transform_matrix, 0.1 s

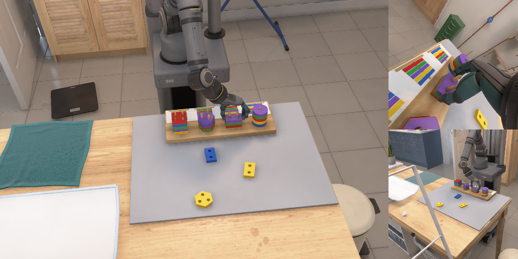R 411 165 821, -2 1 -100, -1 100 1, 51, tips 13 8 105, 18 71 106, 4 71 105. Base. Camera 1455 -11 1813, -71 3 -70, 9 99 -5
matrix: -1.000 -0.014 -0.017 0.411 -0.014 1.000 0.009 0.165 0.017 0.009 -1.000 0.821; gripper: 0.051; thumb: 0.013 0.008 0.105; index: 0.018 0.071 0.106; middle: 0.004 0.071 0.105
base: 0.000 0.000 0.000

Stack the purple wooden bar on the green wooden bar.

matrix: -1.000 -0.013 -0.018 0.410 -0.013 1.000 0.009 0.166 0.018 0.009 -1.000 0.821; gripper: 0.054; thumb: 0.013 0.006 0.105; index: 0.018 0.073 0.106; middle: 0.004 0.073 0.106
